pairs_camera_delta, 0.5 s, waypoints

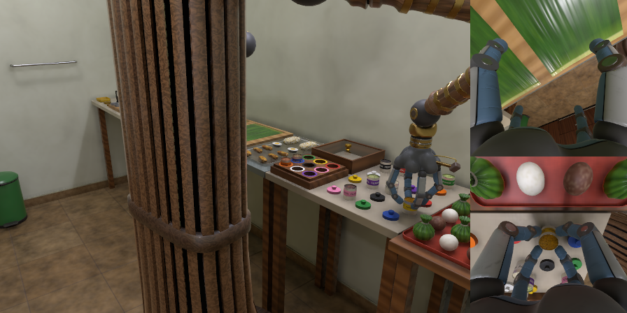R 564 137 1177, 2 94 33, -99 -4 16, 47, tips 0 -33 179, 33 0 179, 0 33 179, -33 0 179. L -146 -262 1985, 2 94 33, 71 23 -67, 195, tips 0 110 179, 110 0 179, 0 -110 179, -110 0 179. Base. Camera 581, -2 -94 -34

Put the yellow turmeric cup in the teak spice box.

R: position x=-1 y=+2 z=+1 rotation rx=+0.1 ry=-0.2 rz=-0.2 grip=-22 thumb thumb_x=+0 thumb_y=+9 thumb_z=-2 index index_x=-12 index_y=+0 index_z=-3 middle middle_x=+0 middle_y=-11 middle_z=-3 ring ring_x=+12 ring_y=+0 ring_z=-3 | L: position x=-1 y=+0 z=+0 rotation rx=+0.1 ry=+0.0 rz=-0.1 | base forward=+1 left=+0 turn_left=+0.0
